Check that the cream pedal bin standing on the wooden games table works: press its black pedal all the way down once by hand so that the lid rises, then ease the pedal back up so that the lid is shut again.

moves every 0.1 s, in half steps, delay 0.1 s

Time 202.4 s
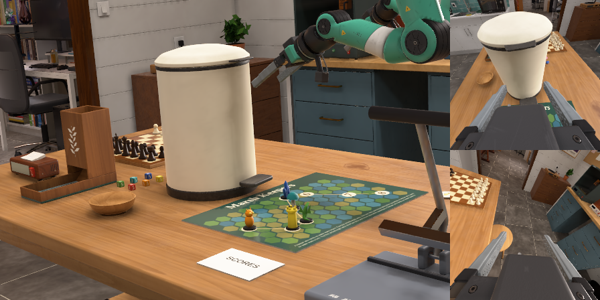C514 R601564840466554577579471554080e645544738 L523570710442554561573500569080e601544628

hold
R500506500 L500506500
R500518500e500518500 L500518500e500518500
R500534500e500536500 L500534500e500536500
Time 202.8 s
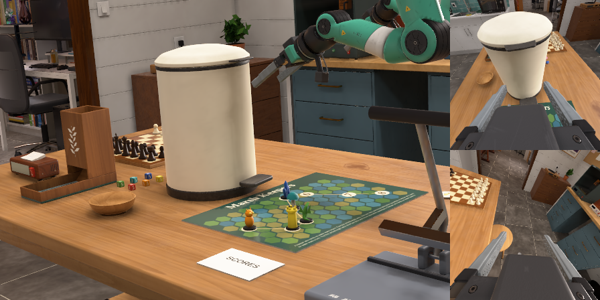C514 R601564840466554577579471554080e645544738 L523570710442554561573500569080e601544628

R500544500e500548500 L500544500e500548500
R500540500e500544500 L500540500e500544500
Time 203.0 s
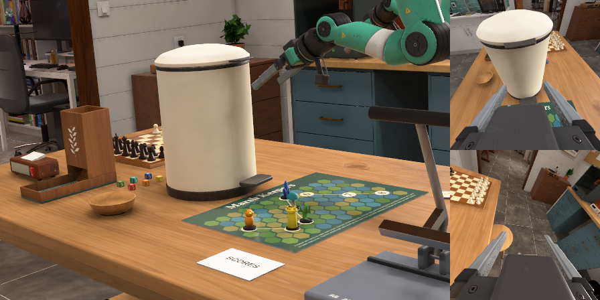C514 R601566840466554577579471554080e646546738 L523572710442554561573500569080e601545628

hold
hold
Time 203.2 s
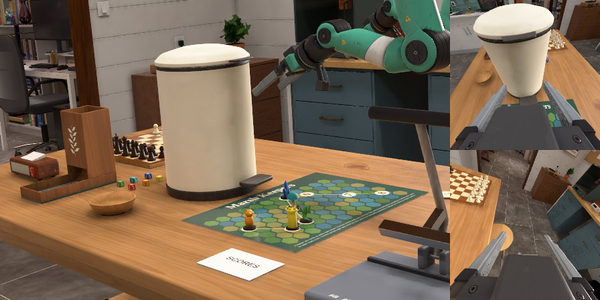C514 R601570840466554577579471554080e646550738 L523576709442554561573500569080e601549628

hold
hold
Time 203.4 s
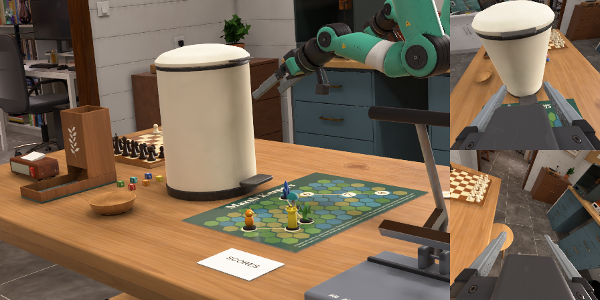C514 R601571840466554577579471554080e645551738 L523577709442554561573500569080e601551628

L500504500500500498483
L496522504501496494500
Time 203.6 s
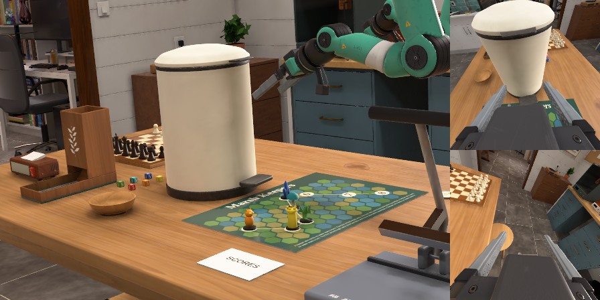C514 R601571840466554577579471554080e645551738 L523577710442554561573500569080e601551628

L493544509505492486469
L489576513508488477500
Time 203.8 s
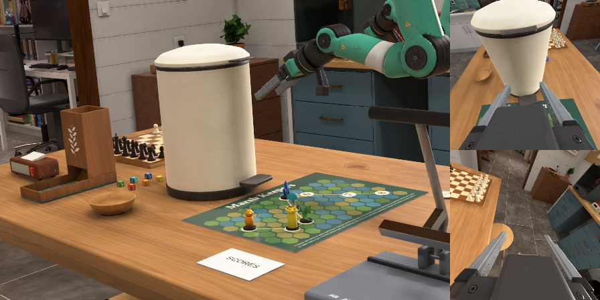C514 R601571840466554577579471554080e645551738 L523579710442555561572499570056e601551628

L486598517511484469479
L486612519511480463500
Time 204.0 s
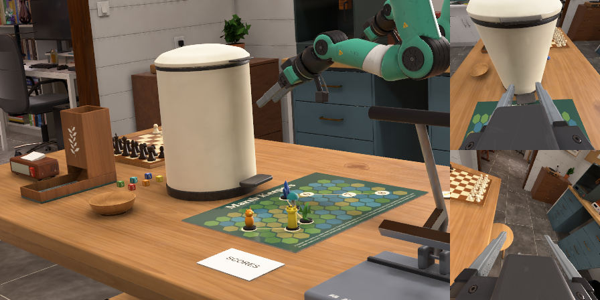C514 R601571840466554577579471554080e645551738 L522585711444557560569493572038e600552629

L486616519510478461480
L488616519510476461500
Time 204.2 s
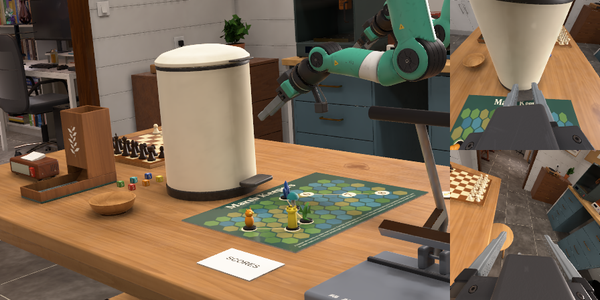C514 R601571840466554577579471554080e645551738 L521594713447560559564484575021e598553632

L488612519510476461486
L490608519510476461500
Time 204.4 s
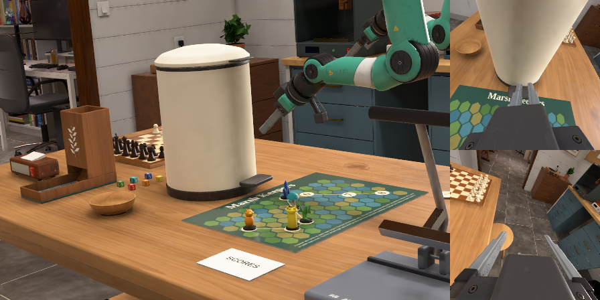C514 R601571840466554577579471554080e645551738 L520603714449564558557475578004e595554635

L492602519510476461500
L494588517509478465500
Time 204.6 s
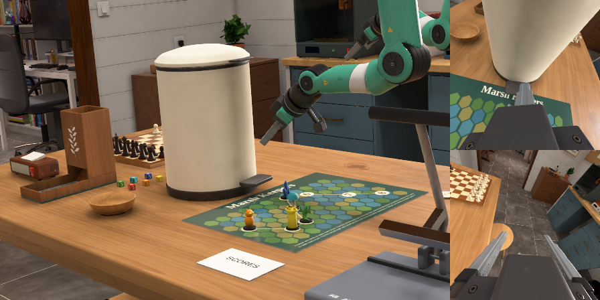C514 R601571840466554577579471554080e645551738 L519611716453568556549467581000e591555639

L495568514507482471500
L497542508
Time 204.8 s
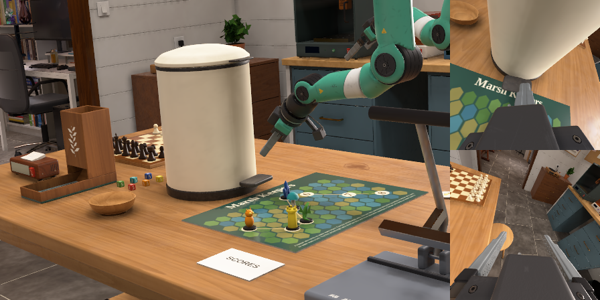C514 R601571840466554577579471554080e645551738 L519618717456571555541461582000e588555642

L498522504501494490500
hold
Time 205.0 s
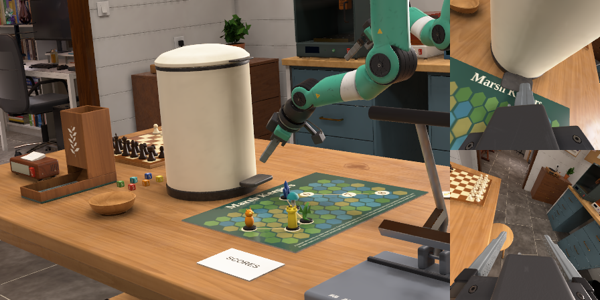C514 R601571840466554577579471554080e645551738 L518621718458572555536458583000e586555644

hold
hold
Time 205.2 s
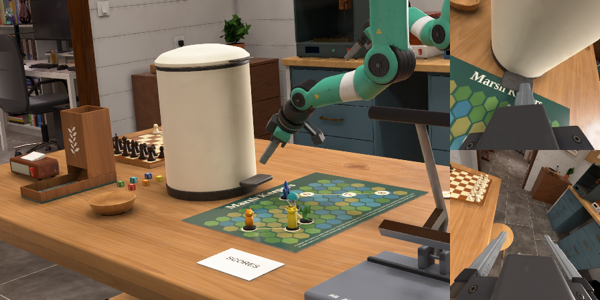C514 R601571840466554577579471554080e645551738 L518622718458572555535458583000e585555645

hold
L489508509
L480518518
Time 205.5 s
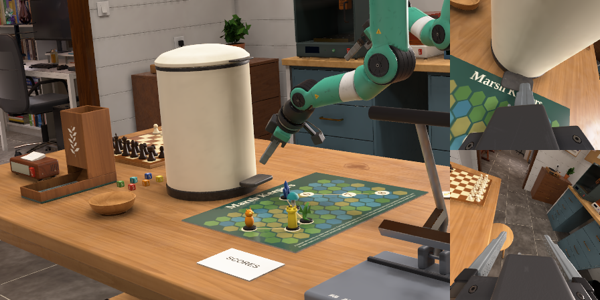C514 R601571840466554577579471554080e645551738 L518622718458573554535458584000e585555645

L474530523
L474540521
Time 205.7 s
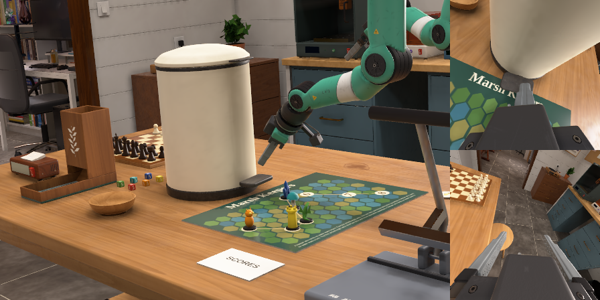C514 R601571840466554577579471554080e645551738 L516624720458573554535458583000e584555646

L481542514
L489542509
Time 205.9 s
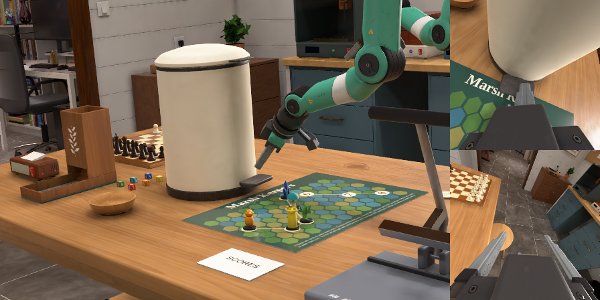C514 R601571840466554577579471554080e645551738 L515627721458573555535458583000e581555649

L494536505
L498532500
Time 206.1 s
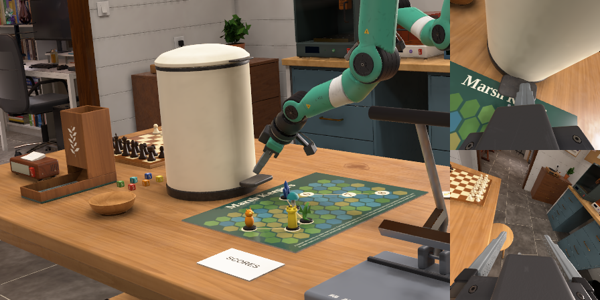C514 R601571840466554577579471554080e645551738 L514630722458573555535458583000e579555651

L500526500
L500524498
